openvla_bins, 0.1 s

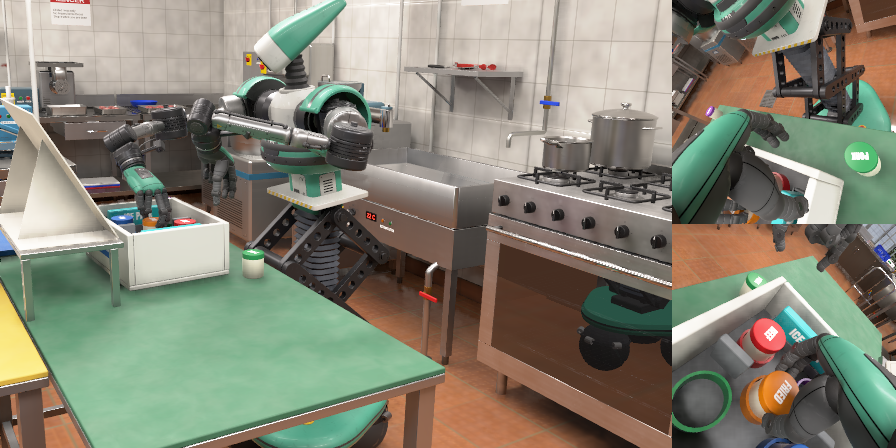R -448 -8 1760, -1 97 24, 75 16 -64, 47, tips 15 12 124, 24 74 125, 6 74 126, -10 43 56, -22 42 51. L -268 -65 1687, -4 97 24, -17 23 -96, 70, tips 15 -4 124, 24 -89 125, 6 -89 125, -10 -40 66, -21 -39 59. Base. Camera 548, 3 -97 -24

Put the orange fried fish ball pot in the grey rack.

128 127 127 128 128 128 131 128 128 128 128 129 128 128 129 128 128 128 128 128 128 128 135 140 130 128 127 136 186 128 128 128 128 128 128 128 128 128 128 128 128 128 128 128 128 128 128
